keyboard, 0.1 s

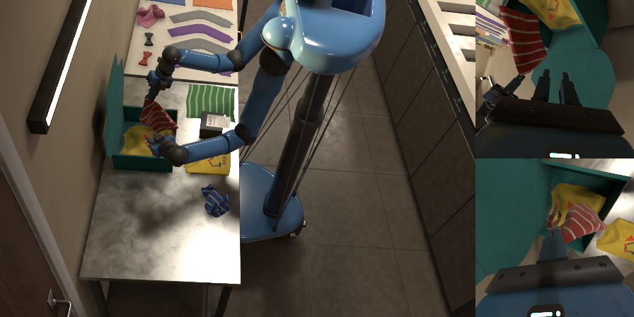R -189 1356 1349, -36 93 -13, 85 38 36, 2. L -162 1392 1148, -50 48 72, -75 17 -63, 22. Base. Camera 1653, 10 79 61, 99 -13 0

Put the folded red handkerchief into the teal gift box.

R> r1 k2 e4 l1 x2 L> d1 w1 i1 e1 j1
